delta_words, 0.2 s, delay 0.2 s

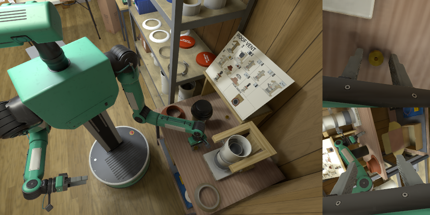R -401 891 154, 87 44 24, -43 90 -8, 68. L 222 1071 387, 7 98 -19, -93 0 -36, 46. Base. Camera 1813, -1 83 55, 100 1 0

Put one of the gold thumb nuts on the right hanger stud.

R right 0 tipaway 0 L left 1 down 6 away 1 tipaway 0 close 40 B500500500
